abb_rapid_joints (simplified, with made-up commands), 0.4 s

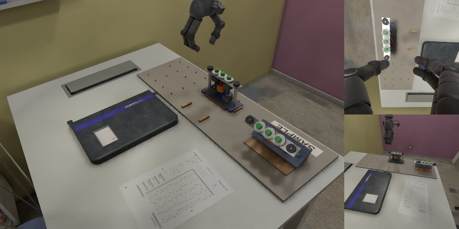R joints 108 75 -114 95 -84 5 -30, 655 -672 275, -3 2 -100, -76 65 3, 60, tips 0 -42 168, 15 40 169, -15 40 169. Torso joints 791. Base. Camera -230 -836 705, 72 25 -65, 27 -96 -7
MoveAbsJ [108.0,74.7,-113.9,95.2,-84.0,5.2,-29.6], v10, fine, tool0;
g_MoveTo 59.5;
Set_thumb [0.0,-41.7,167.6];
Set_index [15.2,40.1,169.4];
Set_middle [-15.2,40.5,169.0];
Set_torso [791.0];
Set_base [0.0,0.0,0.0];

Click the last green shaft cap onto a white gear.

Stop;
